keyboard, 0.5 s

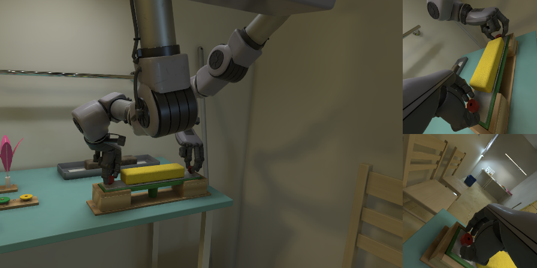R -9 336 1081, -1 100 -9, 53 -7 -84, 31, tips 15 23 124, 23 70 125, 5 70 125, -11 40 66, -27 38 60. L -245 336 930, -5 100 7, -14 6 -99, 32, tips 15 -23 124, 23 -70 126, 5 -70 125, -11 -40 66, -27 -38 59. Base. Camera 431, 1 20 98, 100 -7 0

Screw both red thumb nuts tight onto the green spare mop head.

R> f1 x25 thumb 1 11 -2 index 0 -8 0 middle 0 -8 -2 L> x26 thumb 0 -5 0 index -1 5 0 middle 0 7 0
